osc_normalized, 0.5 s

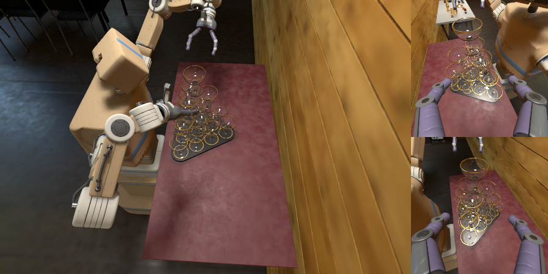R 310 -108 432, 24 74 -62, 95 -31 0, 111, tips 0 -64 146, 0 63 147. L 362 259 418, -20 -76 -62, -97 25 0, 109, tips 0 63 146, 0 -62 147. Base. Camera 426 -616 1009, -3 55 -84, 100 5 0

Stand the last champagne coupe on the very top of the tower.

done
